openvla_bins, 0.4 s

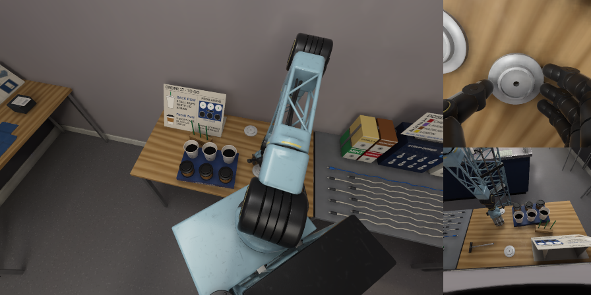R 240 127 1263, -1 50 87, -16 -85 49, 67, tips 0 -46 176, 30 44 178, 0 44 178, -30 44 178. Base. Camera 1176, 0 -54 -84

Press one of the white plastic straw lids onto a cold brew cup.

128 132 134 128 128 128 96 128 131 128 128 126 128 128 127 128 128 126 128 128 128 128
